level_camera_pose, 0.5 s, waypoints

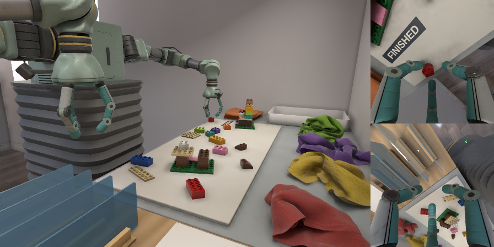R -211 127 478, 0 100 0, 13 0 99, 47, tips 0 -31 146, 28 16 146, -27 16 147. L 140 259 1260, 0 100 -1, -63 -1 -78, 46, tips 0 31 146, 27 -16 147, -27 -16 147. Base. Camera 317, 0 24 97, 100 0 0
R447532370500600500513500599047t500500500i500500500m500500500 L535565565500600499437499422046t500500500i500500500m500500500 B500500500

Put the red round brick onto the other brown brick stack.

Ri499500500 L536566570500600500436500423046
